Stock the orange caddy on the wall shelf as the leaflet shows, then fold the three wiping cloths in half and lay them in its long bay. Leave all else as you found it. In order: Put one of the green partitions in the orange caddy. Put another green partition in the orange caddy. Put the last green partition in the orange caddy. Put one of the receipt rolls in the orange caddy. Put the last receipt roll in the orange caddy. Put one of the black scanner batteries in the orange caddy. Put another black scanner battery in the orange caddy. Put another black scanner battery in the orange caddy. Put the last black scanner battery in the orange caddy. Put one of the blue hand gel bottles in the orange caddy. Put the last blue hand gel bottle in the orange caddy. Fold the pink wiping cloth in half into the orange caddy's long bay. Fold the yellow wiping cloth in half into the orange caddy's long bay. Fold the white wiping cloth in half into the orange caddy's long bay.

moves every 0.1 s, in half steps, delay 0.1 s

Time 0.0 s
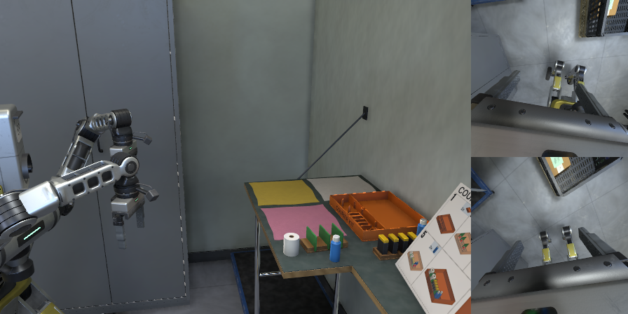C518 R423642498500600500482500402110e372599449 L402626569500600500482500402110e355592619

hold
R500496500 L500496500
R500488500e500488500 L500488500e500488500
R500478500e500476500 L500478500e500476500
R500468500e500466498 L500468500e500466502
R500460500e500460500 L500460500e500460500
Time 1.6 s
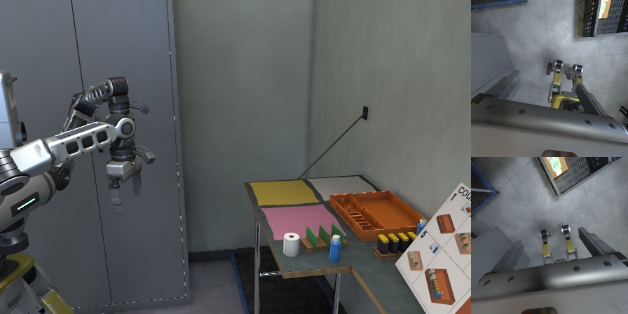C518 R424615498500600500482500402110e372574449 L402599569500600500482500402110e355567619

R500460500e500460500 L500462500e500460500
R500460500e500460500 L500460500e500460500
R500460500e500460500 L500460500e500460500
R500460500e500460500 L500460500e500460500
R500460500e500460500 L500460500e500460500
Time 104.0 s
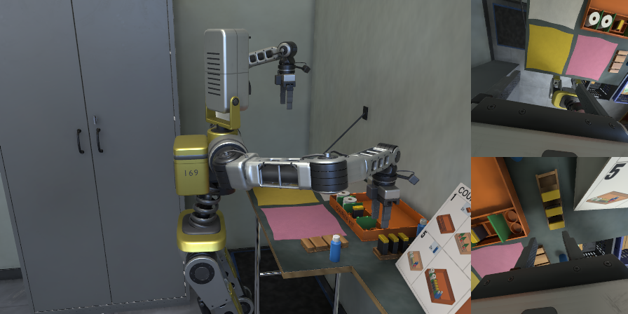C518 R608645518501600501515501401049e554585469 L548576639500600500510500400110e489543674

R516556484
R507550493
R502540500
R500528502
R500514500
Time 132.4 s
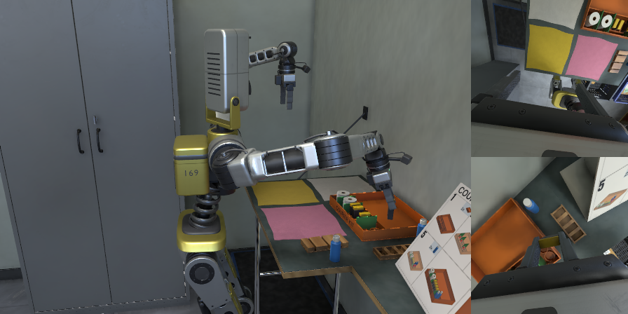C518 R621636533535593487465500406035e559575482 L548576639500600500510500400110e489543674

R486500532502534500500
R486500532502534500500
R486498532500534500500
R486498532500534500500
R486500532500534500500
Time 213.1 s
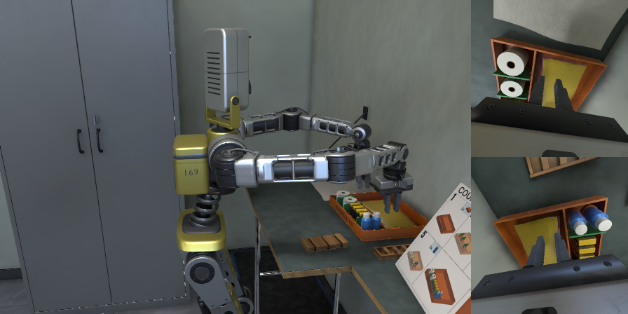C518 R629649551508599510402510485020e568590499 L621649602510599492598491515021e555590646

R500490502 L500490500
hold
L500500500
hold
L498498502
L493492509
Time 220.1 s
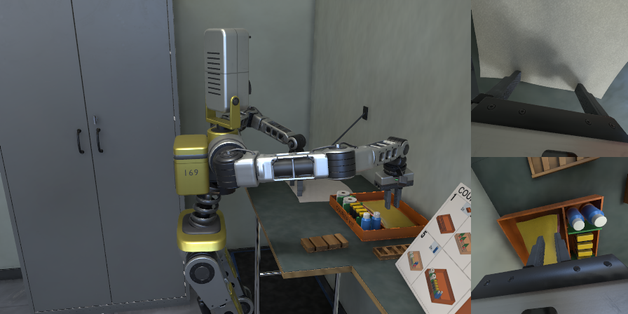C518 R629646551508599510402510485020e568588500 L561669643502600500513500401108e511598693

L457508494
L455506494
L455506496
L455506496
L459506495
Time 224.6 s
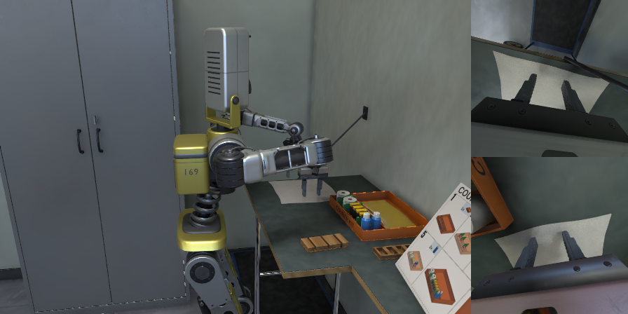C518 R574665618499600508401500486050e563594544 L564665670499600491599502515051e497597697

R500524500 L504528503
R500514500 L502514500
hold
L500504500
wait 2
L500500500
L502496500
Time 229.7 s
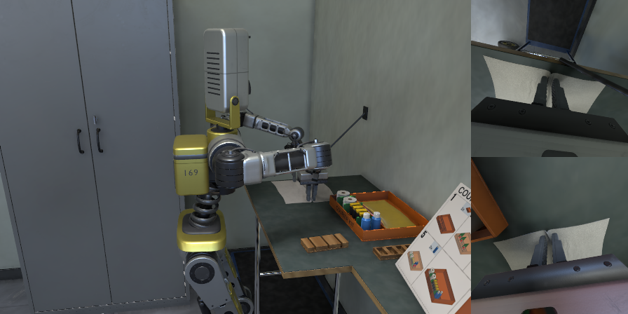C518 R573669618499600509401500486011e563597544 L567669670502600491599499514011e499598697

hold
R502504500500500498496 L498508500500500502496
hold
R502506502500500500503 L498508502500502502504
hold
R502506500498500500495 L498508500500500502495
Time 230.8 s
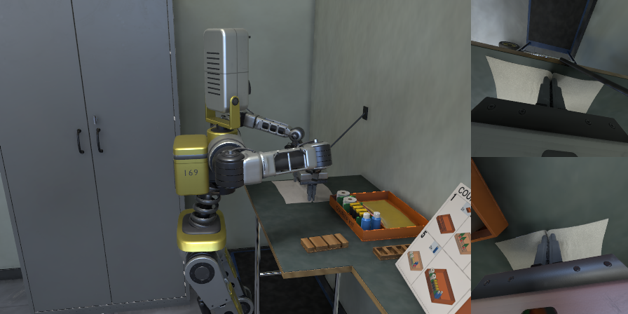C518 R573669618499600508401500486002e563597544 L566669670501600491599500514003e499598697

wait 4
R502498502 L498502502
R502490500 L498496502
R500480500 L498484500498500500500
R498470500 L500470500
R498462500 L500460500
R500456500 L500456500
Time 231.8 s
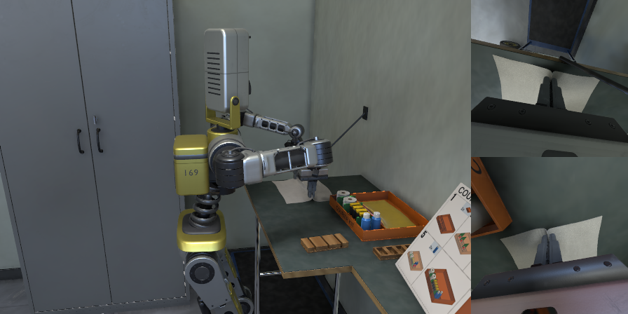C518 R573664618499600508401500486002e563595544 L566665670501600490599500514003e498598697

R502446500 L500448500
R500440500 L500440500
R500438500 L500438500
R500440498 L502440498
R503442490 L505442489
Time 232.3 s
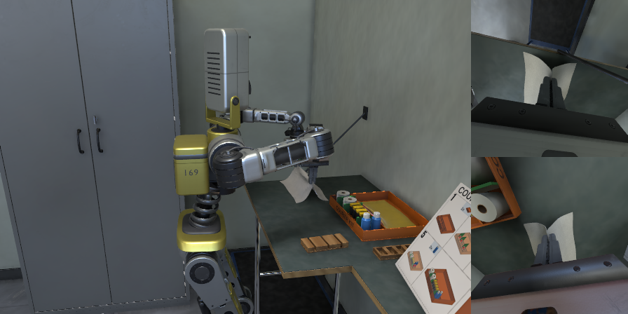C518 R574649618499600508401500486002e563587542 L566650670501600490599500514003e497596697

R504446481 L506446483
R504466485 L504466487
hold
hold
hold
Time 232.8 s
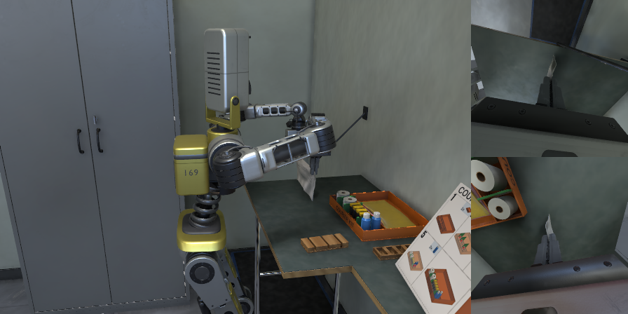C518 R574640615499600508401500486002e563582539 L567640667501600490599500513003e499594696

hold
hold
hold
hold
hold
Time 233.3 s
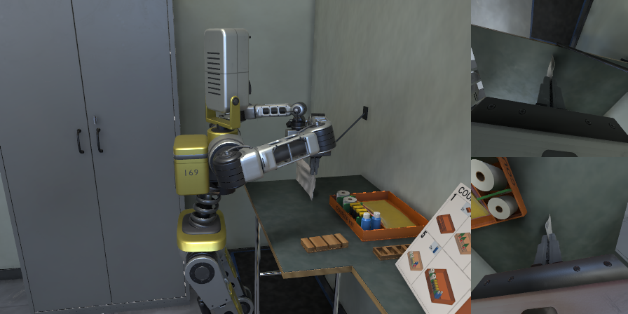C518 R574640615499600508401500486002e563582539 L567640667501600490599500513003e499594696

R506482483500500498500 L504482483
R510462466 L510462466
R512454456 L514454456502500498500
R512456456500500500500 L514456456
R513456458500500498500 L513456458500500498500e527478490
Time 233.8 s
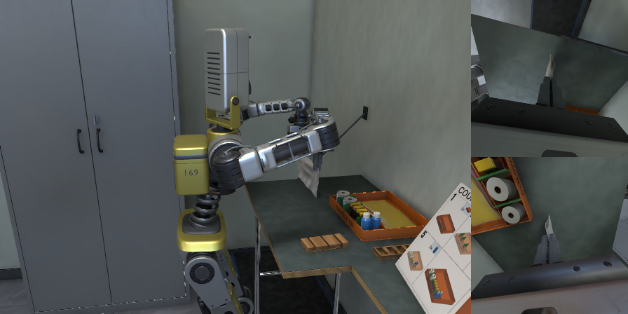C518 R576633608500600509401501486002e564578534 L569633660502600491599499514003e503592695

R514456456 L513456458e529474488
R514458456500500498500 L514456456500500498500
R516460455 L516460455
R520464455500500498500 L520464457501500496500
R526466454499500496500 L526468456
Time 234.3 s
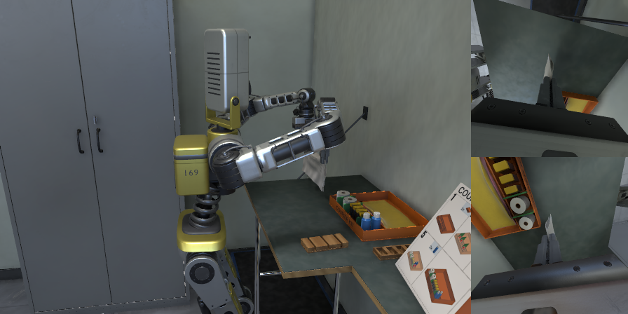C518 R581621597502600509401503486002e565572522 L573621648504600491599498514003e512586692

R532474453501500494500 L532474453501500494500
R536482455501500492500 L536480455501498492500
R543488456501500492500 L541488456501498492500
R545494458501500492500 L545494460501500492500
R547498459501500490500 L547498459501500490500
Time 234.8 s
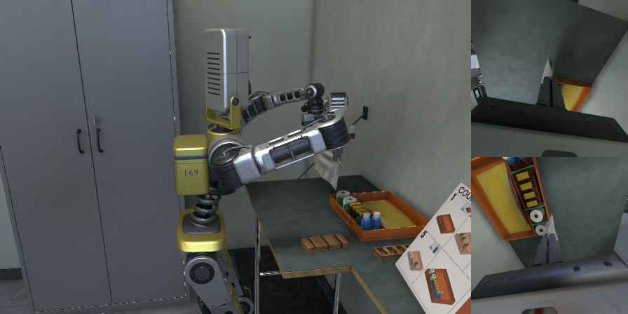C518 R590615584508599510401510486002e565570511 L583616636510599492599492514003e523582685

R547500459501500490500 L549500461501500490500
R547500459501500490500 L547500461501500490500
R549500459501500490500 L547500459501500490500
R549500459501500490500 L547500459503500490500
R547500461501500490500 L547500461503500490500e530488466
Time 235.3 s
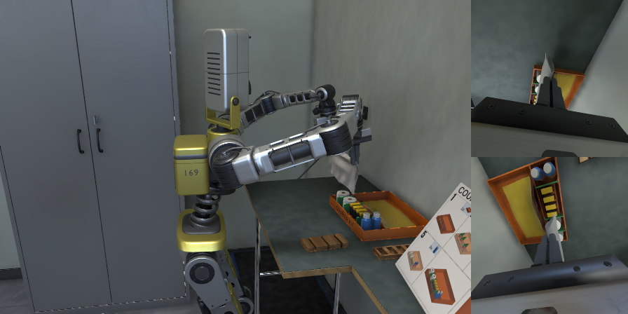C518 R603615574517598511403519486002e564571503 L596616625518598493597483514003e533580677

R549500461501500490500 L547500461501500490500
R549500459501500490500e495500476 L547498461501500490500
R547500459501500490500 L547500461501500490500
R547500461503500490500 L549502461503500490500
R550504463503500490500 L550504465503498490500
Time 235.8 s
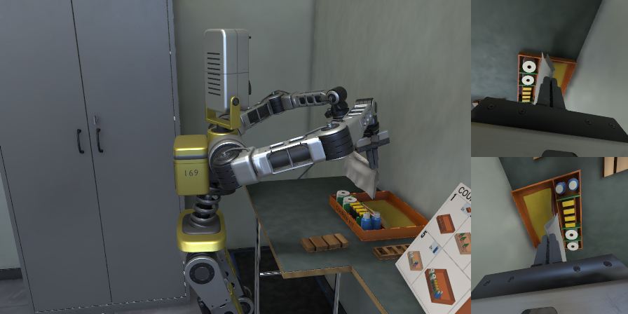C518 R616615563526596512405527486002e564572496 L609616615527596494596474514003e542578667

R554508467501500490500 L552508467500498488500
R555512472501500490500 L553514473500500488500
R556516478501500490500 L554518479503500490500
R556520482501500490500 L556520482503500490500
R555524487501500490500 L557524488501500490500
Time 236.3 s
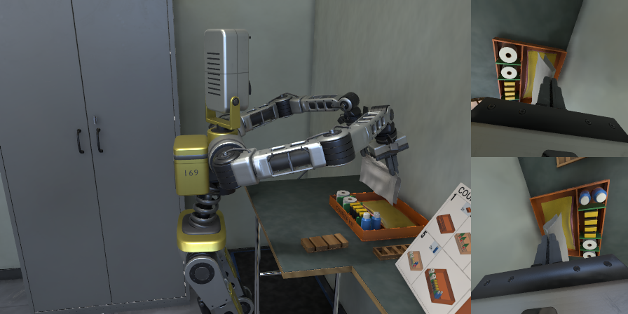C518 R631618555534593514408536486002e564576494 L623619607536593496593465514003e549579656

R554528495501500490500 L554528495501500490500
R554530499501500490500 L552530499501500490500
R555530501503500490500 L553532501503500490500
R553532501503500490500 L553532503503500490500
R547530502501500490500 L549528502501500490500
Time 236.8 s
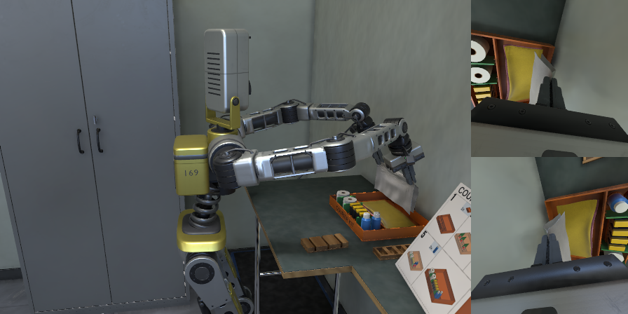C518 R646626554542589515411544487002e567582499 L638627606544590497589457513003e554584648

R540524501501500492500 L543524502501500492500
R534518501501500494500 L534520501501500494500
R528516500501500494500 L526516501501500494500
R520512501 L520514501
R514508500 L514508502
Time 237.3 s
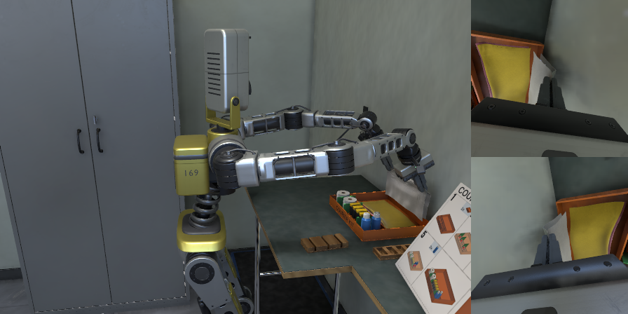C518 R655632555548586516414550487002e569588506 L648633606549587498586451513003e556589641

R508504501500500498500 L508504501500500498500
hold
hold
R500500498
hold
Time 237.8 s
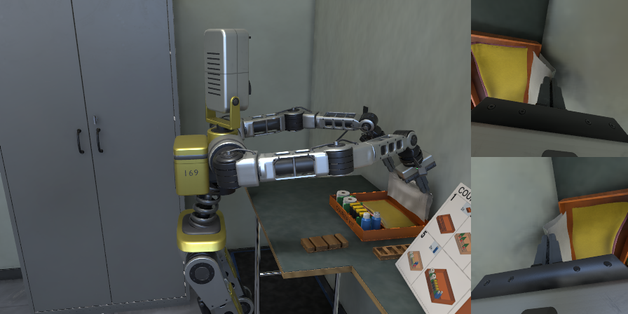C518 R657633555548586516415551487002e569589508 L649634607550586498586450513003e557590639

hold
hold
hold
hold
hold
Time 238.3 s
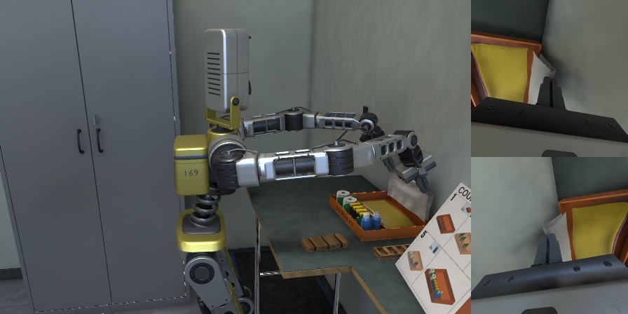C518 R657633555548586516415550487002e569589508 L649634606550586498586450513003e557590639

hold
hold
hold
hold
hold
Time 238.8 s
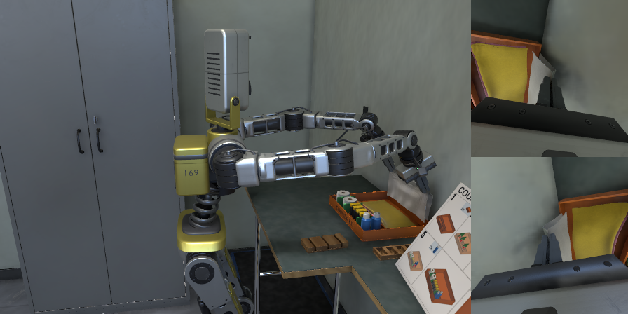C518 R657633555548586516415550487002e569589508 L649634606550586498586450513003e557590639

hold
hold
hold
hold
hold
hold
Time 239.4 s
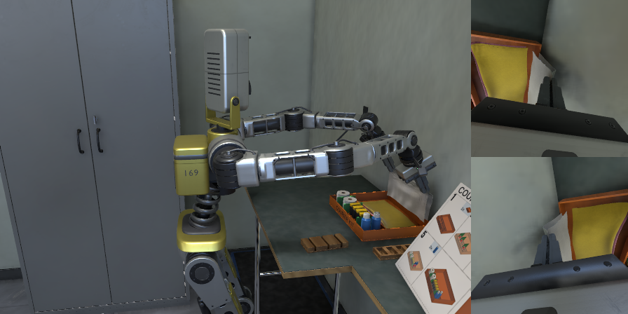C518 R657633555548586516415550487002e569589508 L649634606550586498586450513003e557590639

hold
R498506500 L498506500
R498514498498502502500 L496512499
R496524499 L494520499
R492528499500500502500 L494526499500500502500
R488526498501498504500 L488526498499500506500
R485524496499500508500 L483524496499500508500
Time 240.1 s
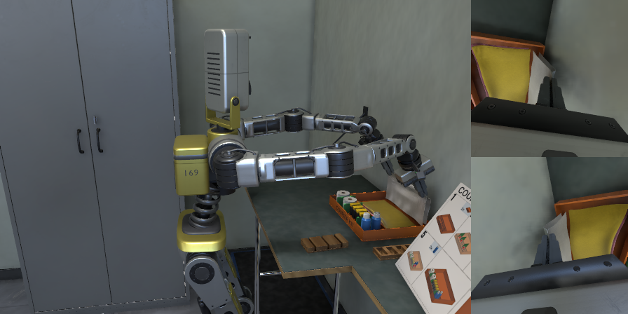C518 R656638555547587515414549487002e569590507 L648638606550587498586451513003e557592640

R481524496497500508500 L482522498499500508500
R479522497497500508500 L480524499499500508500
R477522497499500510500 L477522497499500508500
R479522497499500510500 L477522497499500510500
R479522497499500508500 L479520497499500510500
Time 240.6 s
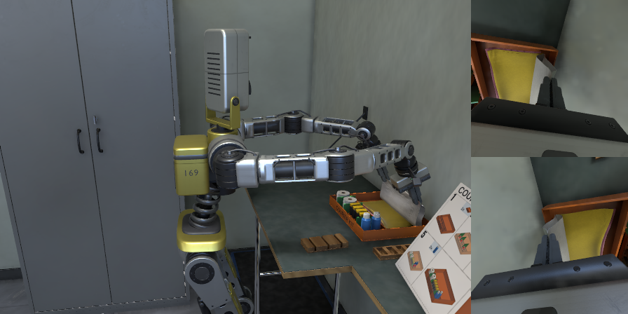C518 R651644554540590514410542487002e569592505 L643644605543590497590458514003e556594642

R479522497499500508500 L479520497499500508500
R479522497499500510500 L479522497499500510500
R477522497497500510500 L480524499497500510500
R477522497497500510500 L479522497497500510500
R479520497499500510500 L477520497499500508500
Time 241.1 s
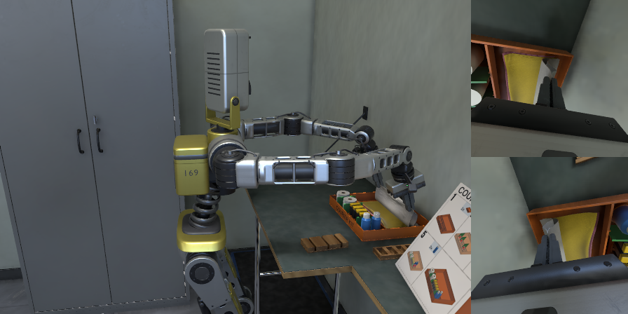C518 R645650553532594513407534486002e569594503 L638650604534594496593466514003e556596643

R479520497499500510500 L477520497499500510500
R477522497497500510500 L479522497499500510500
R477522497497500510500 L479522497497500510500
R477520497499500510500 L477520497499500510500
R477518497499500510500 L477518497499500510500
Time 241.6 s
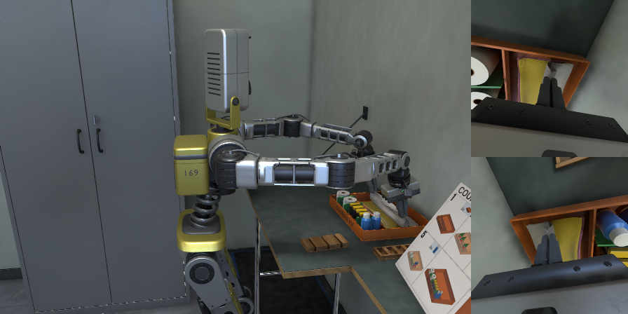C518 R639656552523597512404525486002e569596502 L632656604526596494596475514003e556598644

R477518497499500510500 L475520497499500510500
R477520497497500510500 L475520497497500510500
R475520497497500510500 L475518497497500510500
R475518497499500510500 L475516497499500510500
R475516495499500510500 L475516497499500510500
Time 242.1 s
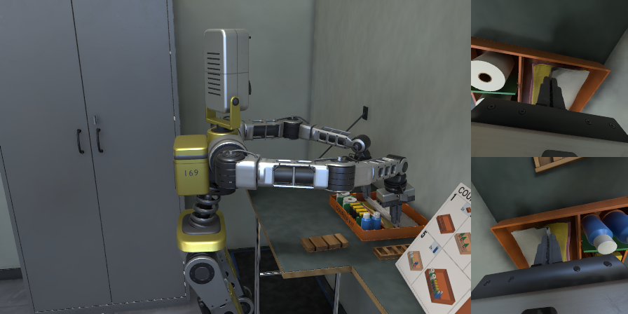C518 R633661551514598510402516485002e569598501 L625661603517598493598484515003e555600646

R479512497499500508500 L479514497499500510500
R486510498499500506500 L486510498499500508500
R494506499499500504500
L498502500
hold
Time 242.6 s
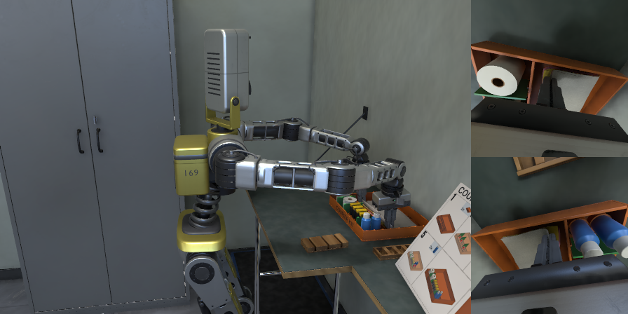C518 R628664550508599510401509485002e569600500 L621664602510599492599491515003e555602646

hold
R500500500500500500518 L500500500500500500518
hold
hold
hold
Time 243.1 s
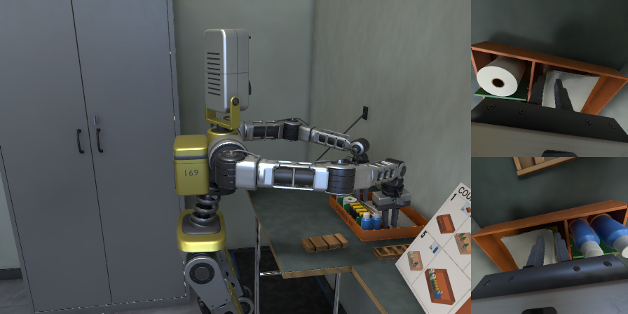C518 R628664550508599509401509485020e569600500 L621664602510599492599491515021e555602646

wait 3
R500496500 L500498500
R500492500 L500494500
R500486500 L500486500
R500482500 L500482500
R500476500 L500476500
R500470500 L500470500
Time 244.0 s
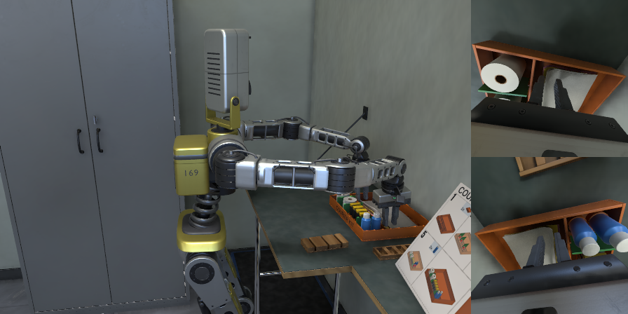C518 R628661550508599509401509485020e569598500 L621662602510599492599491515021e555601646

R498464500 L500462500
R498458500 L500458500
R500456502 L500456500
R500458500 L500458500
R500464500 L500464500
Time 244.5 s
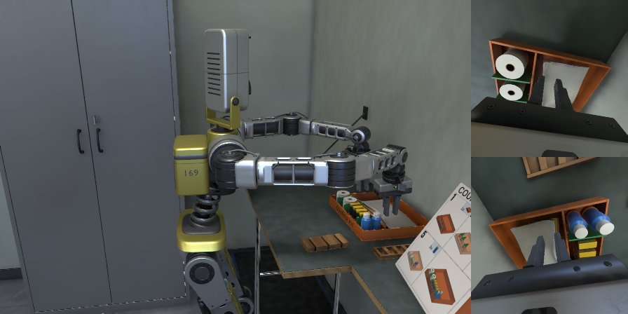C518 R628651550508599509401509485020e568593499 L621651602510599492599491515021e555596647

R500472500 L500472500
R500484500 L500484500
hold
hold
R498492498500500500508 L496492503500500500508
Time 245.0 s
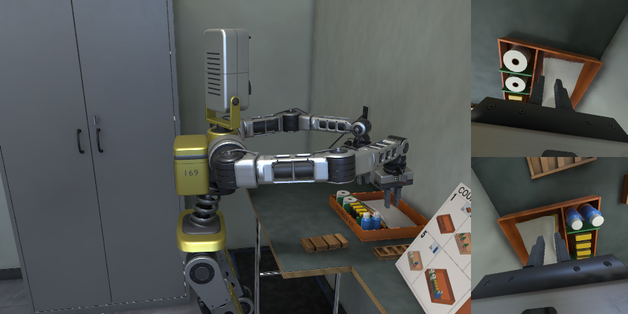C518 R628645550508599510401509485020e568591499 L621645602510599492599491515021e555593647

R494482497500500500524 L493480505500500500526
R490468497e494478489 L487468508
R485460494500500500521e492472483 L482460513500500500520
R472454488 L468452518
R459452483500500500510 L454452520500500500509
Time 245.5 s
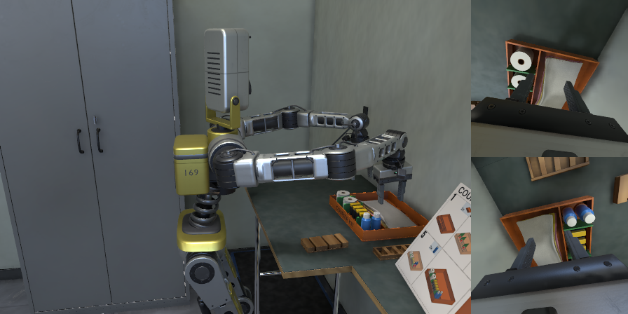C518 R626639550508599510402509485065e567587497 L618639604510599492599491515067e554590650

R446458477 L441460524
R440468472500502500507 L433470525500500500507e466482559
R435476470 L430478523e461484558
R435480470500500502507 L429482524500500502507e461488554
R435484470 L427484526
